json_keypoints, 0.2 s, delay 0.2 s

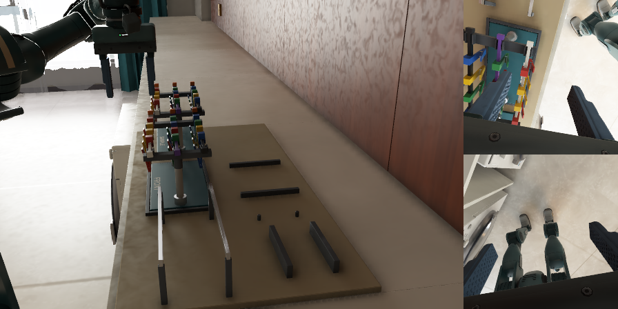R 395 -133 258, 0 0 -100, 0 -100 0, 110. L 221 397 274, 0 1 -100, -72 -69 -1, 68. Base. Camera 878 -189 481, -54 75 -37, 82 58 -2
{"right": {"points": [394.7, -133.4, 377.7, 394.8, -68.3, 257.7, 394.6, -198.3, 257.7]}, "left": {"points": [221.4, 395.4, 394.3, 189.5, 366.2, 274.0, 252.8, 427.2, 274.5]}, "base": [0.0, 0.0, 0.000]}

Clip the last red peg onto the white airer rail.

{"right": {"points": [394.9, -133.2, 377.6, 395.0, -68.1, 257.7, 394.8, -198.0, 257.6]}, "left": {"points": [223.3, 384.8, 404.2, 176.6, 340.2, 284.0, 270.1, 430.3, 284.3]}, "base": [0.1, 0.0, 0.000]}
